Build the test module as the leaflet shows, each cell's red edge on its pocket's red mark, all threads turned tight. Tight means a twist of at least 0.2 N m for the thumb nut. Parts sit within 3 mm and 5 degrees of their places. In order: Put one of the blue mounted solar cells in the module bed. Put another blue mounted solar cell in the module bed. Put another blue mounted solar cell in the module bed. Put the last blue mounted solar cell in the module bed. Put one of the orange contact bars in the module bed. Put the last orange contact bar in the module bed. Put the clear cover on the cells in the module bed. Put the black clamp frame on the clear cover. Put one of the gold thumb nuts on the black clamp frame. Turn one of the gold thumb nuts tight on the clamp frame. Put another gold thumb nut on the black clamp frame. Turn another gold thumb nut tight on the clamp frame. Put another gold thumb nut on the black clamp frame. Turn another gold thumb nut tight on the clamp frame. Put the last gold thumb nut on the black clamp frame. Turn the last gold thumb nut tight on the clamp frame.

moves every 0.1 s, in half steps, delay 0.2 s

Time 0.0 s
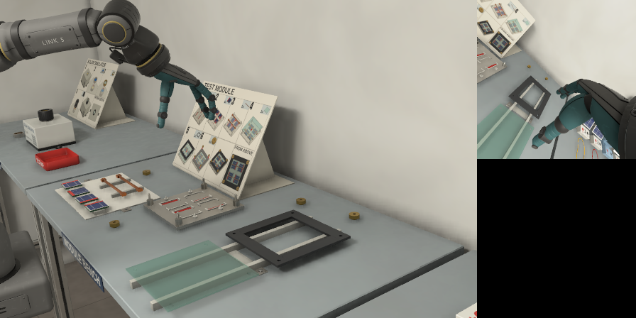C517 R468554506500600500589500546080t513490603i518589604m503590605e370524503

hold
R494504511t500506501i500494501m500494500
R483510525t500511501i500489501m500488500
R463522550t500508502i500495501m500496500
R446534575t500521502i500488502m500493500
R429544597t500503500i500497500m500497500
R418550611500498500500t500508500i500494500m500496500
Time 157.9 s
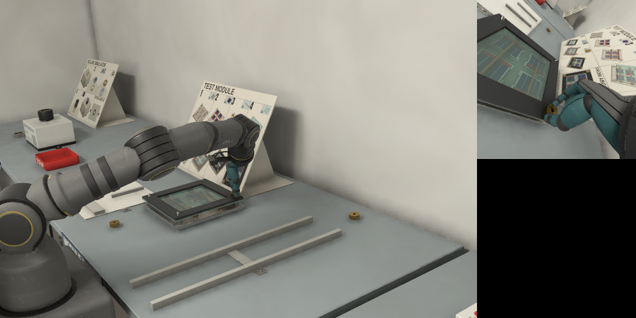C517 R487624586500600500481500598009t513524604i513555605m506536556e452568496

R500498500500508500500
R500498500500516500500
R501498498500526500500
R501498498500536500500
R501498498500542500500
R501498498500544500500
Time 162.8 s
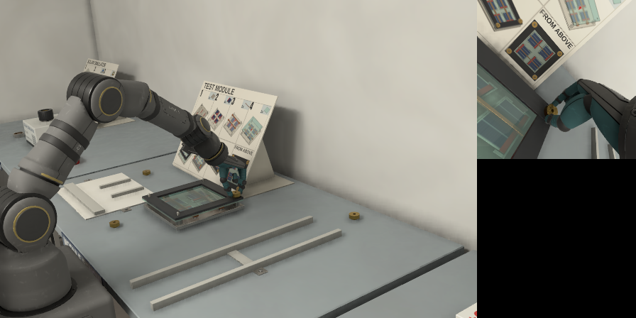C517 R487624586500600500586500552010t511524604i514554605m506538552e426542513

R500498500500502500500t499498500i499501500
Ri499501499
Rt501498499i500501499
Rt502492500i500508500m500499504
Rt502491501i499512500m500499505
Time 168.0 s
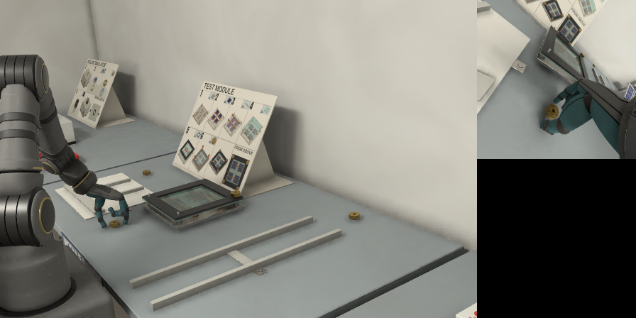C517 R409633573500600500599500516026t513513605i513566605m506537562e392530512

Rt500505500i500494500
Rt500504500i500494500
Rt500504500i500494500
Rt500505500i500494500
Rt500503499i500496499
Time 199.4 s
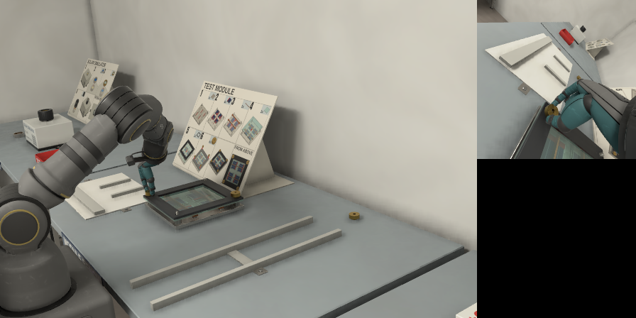C517 R428624601500600500459500591009t509524603i514554605m506537552e439550505

R504498498500524500500t511534482i507463478
R504498498498514499500
hold
Rt512535482
hold
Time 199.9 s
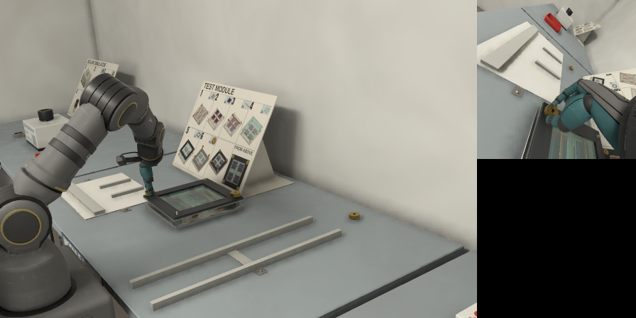C517 R428624601500600500478500597009t510524603i514554605m506537552e433544505

hold
hold
hold
R501498498500500500500
hold
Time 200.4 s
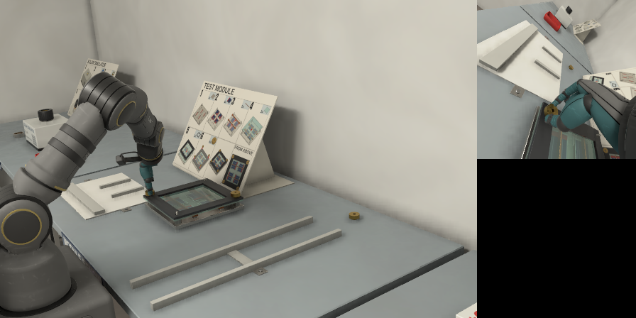C517 R428624601500600500478500598010t511524604i514554605m506537552e433543505

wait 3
Rt511535481
hold
hold
Rt508527489i504472487
Rt502508498i501491498
Rt499499500i500501500
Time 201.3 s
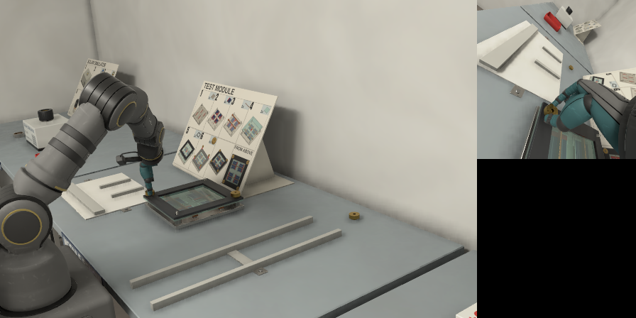C517 R428624601500600500478500597010t513523604i513554605m506537552e433543505

Rt499499500i499501500
Rt500498500i500501500
Rt501498500i500501500
Rt501494500i500506500m500500502
Rt501491500i499511499m500499505
Rt500493500i499509499m500498506
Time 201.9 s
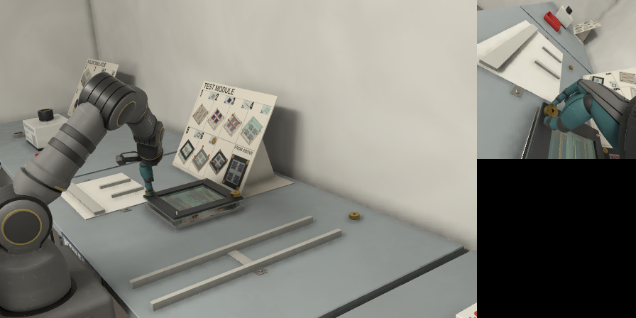C517 R428624601500600500478500598014t511520604i514557606m506537552e433543505

Ri499504500m499499506
Rt501499500m499500505
Ri500499500
Rm500501502
hold
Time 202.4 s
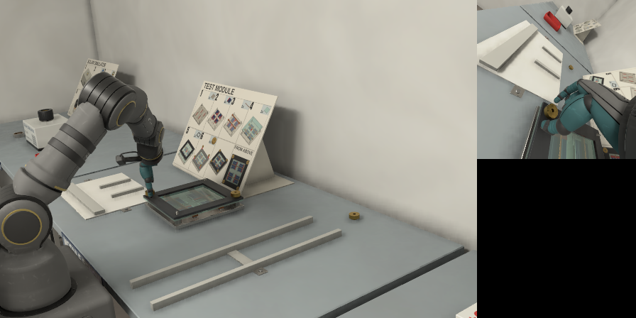C517 R428624601500600500478500598026t512513604i513567605m505536560e433543505

Rm500500501
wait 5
R504500498
hold
hold
R501498498
hold
hold
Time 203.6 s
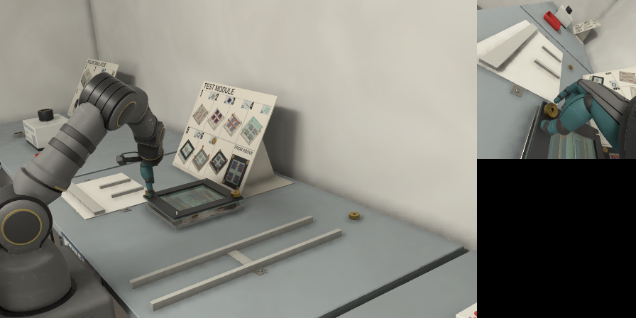C517 R429624601500600500478500598026t513513604i513566605m505536562e433543505

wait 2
R500498500500490500500t500503500i500497500
R500498500500480500500t500509500i500491500
R500498500500472500500t500512500i500488500
R500498500500472500500t499511500i500488500
R500498500502478501500t500510500i500495500
Rt500504499i501493498
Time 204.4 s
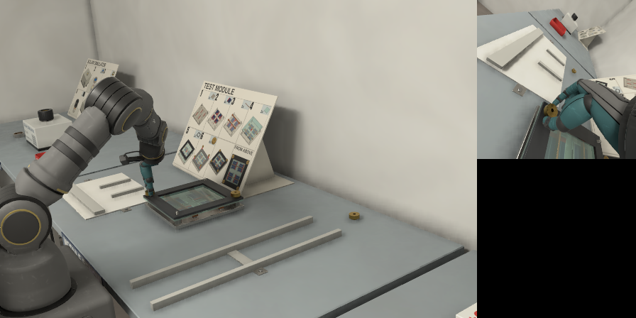C517 R428624601500600500468500595013t513521604i513557605m505536562e435546505

R501500498t502520493i504479492m500500498
Rt504532484i507466482m500500497
R501500498500500500500t504536481i507465479
Rt504537481i507463478m500500497
Rm500500497
hold
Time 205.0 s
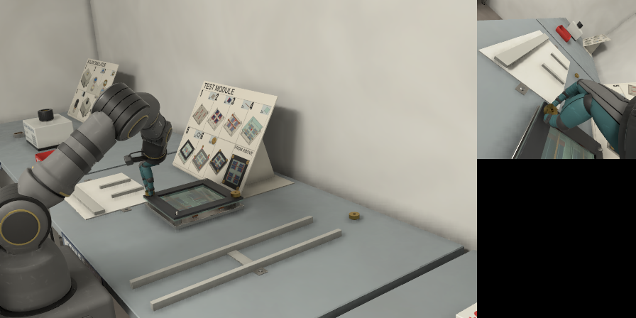C517 R428624601500600500461500592009t514524604i513555605m505536560e438549505

R500498500500508500500t504537480m500500497
R498498499500516500500
R498500499500528500500
R500500500500536500500m500500498
R501500498500540500500
